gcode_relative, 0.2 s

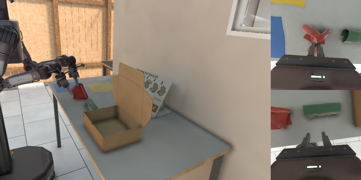R 407 -234 941, 43 0 -90, 0 -100 0, 40. L 502 -20 923, 22 1 -98, 3 -100 0, 8. Base. Camera 176 -1575 1461, 46 82 -34, 88 -47 6

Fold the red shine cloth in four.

T2 G91 G1 X0.1 Y-15.2 Z4.5 A0.1 B-0.8 C0.0 S6.7
